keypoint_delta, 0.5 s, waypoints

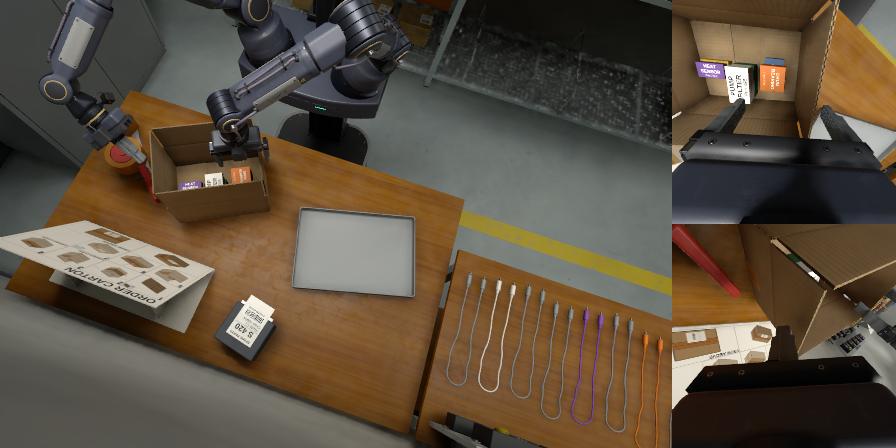R -460 933 496, 58 71 -41, 82 -50 29, 0. L -188 924 496, -1 100 3, 99 0 17, 110. Base. Camera 1937, 6 94 33, 100 -6 0

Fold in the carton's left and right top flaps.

R526502504499499500499499500 L477500496499501500499500500 B500500500
